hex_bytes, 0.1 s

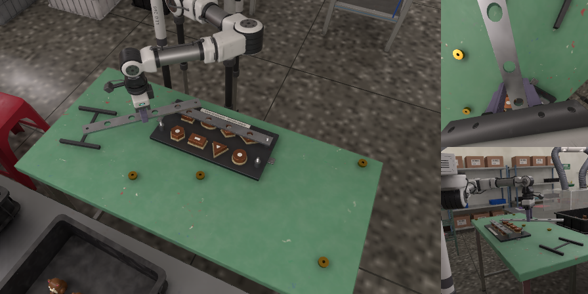R -258 905 781, -2 100 -1, -34 0 94, 35. Base. Camera 1023, 0 81 58, 100 0 0

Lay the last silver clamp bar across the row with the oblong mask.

71777D7F47E980E8EAFFF800800800
